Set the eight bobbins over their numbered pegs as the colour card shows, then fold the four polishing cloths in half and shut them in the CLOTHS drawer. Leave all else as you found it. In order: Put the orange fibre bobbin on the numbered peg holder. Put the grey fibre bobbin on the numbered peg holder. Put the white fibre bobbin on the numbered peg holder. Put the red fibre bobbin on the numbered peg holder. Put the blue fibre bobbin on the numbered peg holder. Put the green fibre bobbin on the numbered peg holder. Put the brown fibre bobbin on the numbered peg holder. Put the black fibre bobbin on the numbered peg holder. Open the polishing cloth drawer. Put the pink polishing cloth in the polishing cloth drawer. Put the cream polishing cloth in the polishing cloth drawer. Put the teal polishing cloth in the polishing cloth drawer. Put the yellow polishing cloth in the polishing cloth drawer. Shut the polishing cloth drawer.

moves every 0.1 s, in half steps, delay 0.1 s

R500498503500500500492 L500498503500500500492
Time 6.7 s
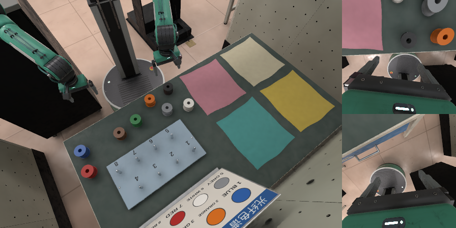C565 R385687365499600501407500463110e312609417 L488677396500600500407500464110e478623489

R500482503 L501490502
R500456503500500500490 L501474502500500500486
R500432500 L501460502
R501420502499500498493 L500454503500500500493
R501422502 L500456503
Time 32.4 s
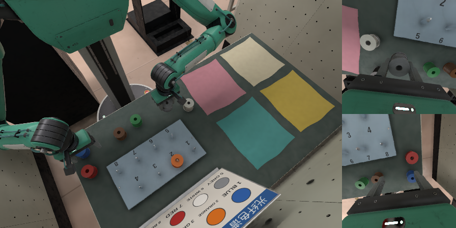C565 R414664290500600500417500444085e330646304 L488677346500600500417500444051e547631419

L517480405
L518488402
L517488405
L514492423
L508494445
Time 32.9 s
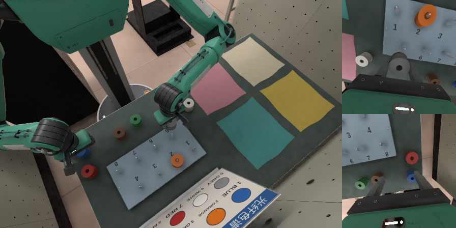C565 R414664290500600500417500444085e330646304 L492672321500600501417500444051e543628400

L505496474
L502496493
L501498502
hold
hold
hold
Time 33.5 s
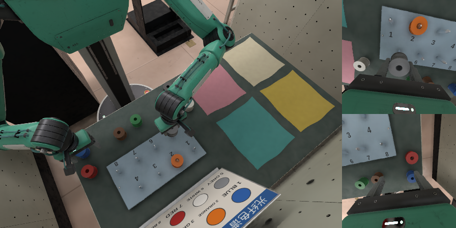C565 R414664290500600500417500444085e330646304 L493672316500600500417500444051e541627395

L498508501
L498518501
L498530501
L498536501
L498540501e495510504
L500540503e495508504
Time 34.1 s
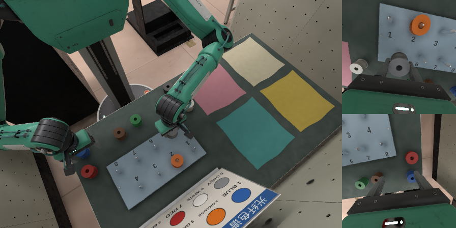C565 R414664290500600500417500444085e330646304 L493677315500600500417500444051e540630395

L500540503
L500538503
L500538503
L500536503
L500530503
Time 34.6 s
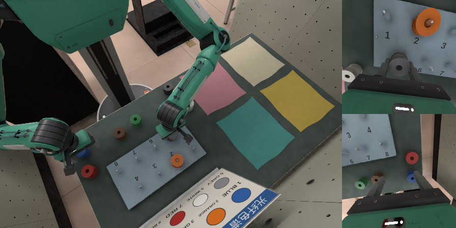C565 R414664290500600500417500444085e330646304 L493688315500600500417500444051e538633397

L500520503
L500510503
hold
hold
hold
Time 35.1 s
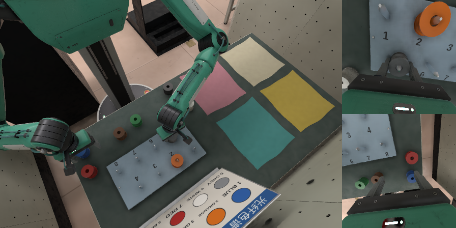C565 R414664290500600500417500444085e330646304 L493693315500600500417500444051e537634397

L500498503500500500517
hold
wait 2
L500498500
hold
hold
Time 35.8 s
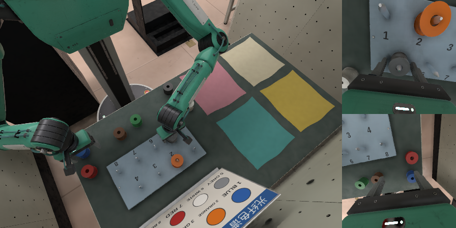C565 R414664290500600500417500444085e330646304 L493693315500600500417500444068e537634397

hold
L500480503
L500458503
L502434506
L507426515500500500503
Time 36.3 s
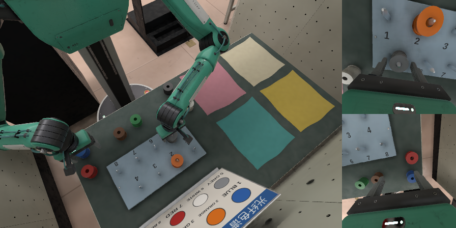C565 R414664290500600500417500444085e330646304 L493688315500600500417500444068e538633397

L518436539e534472524
L530456565
L538480582
L542494589501500502505
L543502591
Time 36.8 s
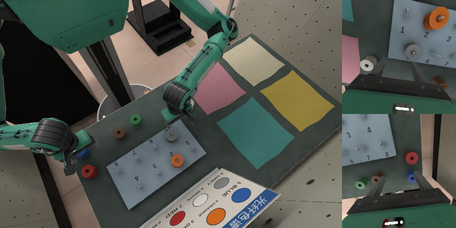C565 R414664290500600500417500444085e330646304 L500676329500600500417500444076e546628406

L543502588500500500503
L543502588
L542508586
L536530576
L527554558
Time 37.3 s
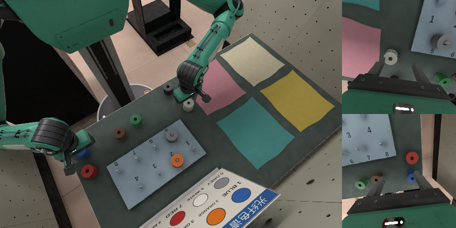C565 R414664290500600500417500444085e330646304 L511678351500600499417500444079e554623432

L514570535e496504534
L504574512
L500560500
L497542500
L498518501
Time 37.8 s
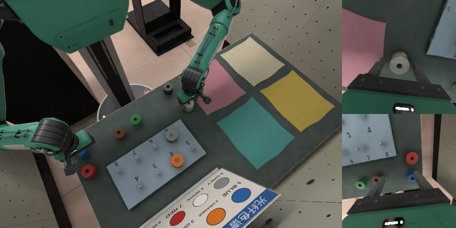C565 R414664290500600500417500444085e330646304 L514695357500600500417500444079e553624440

hold
hold
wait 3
L497498500
hold
hold
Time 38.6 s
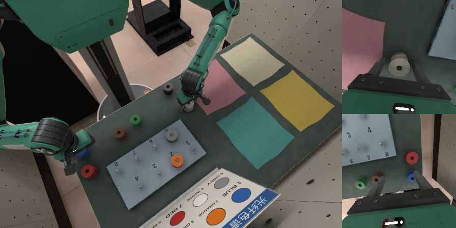C565 R414664290500600500417500444085e330646304 L514696357500600500417500444079e552625440

hold
L500498500500500500496
hold
L498498501500500500496
L500500503500500500496
L500500503500500500496
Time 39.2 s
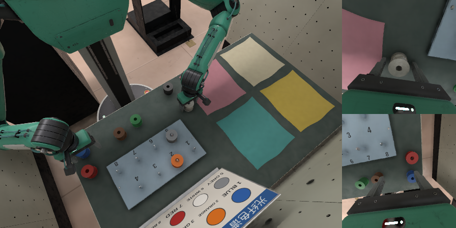C565 R414664290500600500417500444085e330646304 L514696357500600500417500444073e552625440

L498498501500500500496
L498498501500500500496
L498498501500500500496
L498498501500500500496
L498498501500500500496
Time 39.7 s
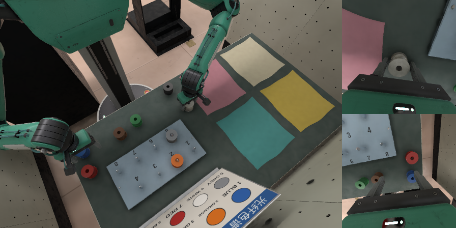C565 R414664290500600500417500444085e330646304 L514696357500600500417500444063e552625440

L498498501499500498496
L498498501499500498496
L500500503500500500496
L501500502500500500496
L500498500500500500496
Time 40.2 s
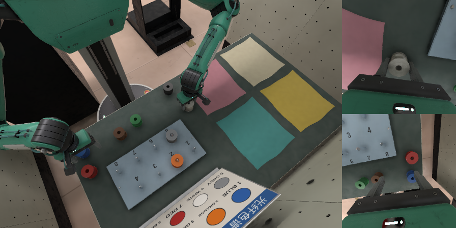C565 R414664290500600500417500444085e330646304 L514696357500600500417500444053e552625440

L498498501500500500496
hold
hold
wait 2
L498480501
L498460501
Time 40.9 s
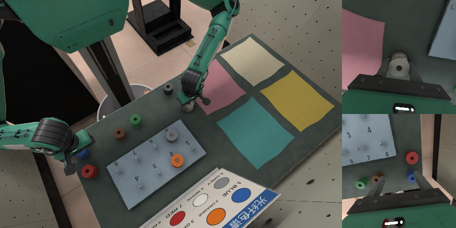C565 R414664290500600500417500444085e330646304 L514696357500600500417500444051e552625440

L500438500
L496424498
L486418485
L474424467
L459448444e495508422
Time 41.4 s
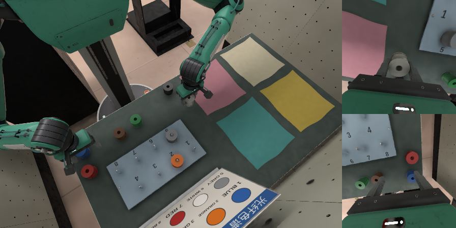C565 R414664290500600500417500444085e330646304 L512679355500600500417500444051e555621439

L447474429e485520405
L441488421e474526398
L441492421e469526402
L443494423
L443494423
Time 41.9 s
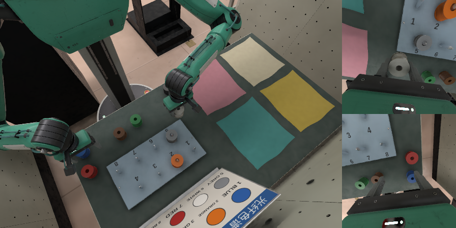C565 R414664290500600500417500444085e330646304 L499673336500600500417500444051e550626416

L443494423
L441494421
L441494421
L444492425
L450492433
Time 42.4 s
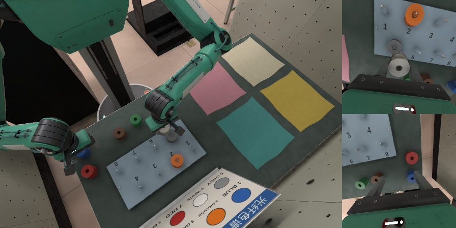C565 R414664290500600500417500444085e330646304 L484672315500600501417500444051e538630392

L455494442e459492438
L467496455
L478496469
L489498486
hold
